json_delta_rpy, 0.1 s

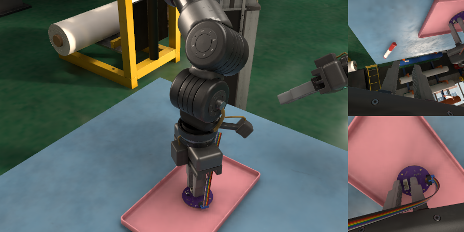R 683 -258 21, 0 0 -100, 97 24 0, 17. L 580 -54 141, -33 -72 -61, 64 -65 42, 24. Camera 1177 -363 548, -81 10 -58, 13 99 0

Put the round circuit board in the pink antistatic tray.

{"right": {"position": {"x": -0.1, "y": 0.1, "z": 6.2}}}
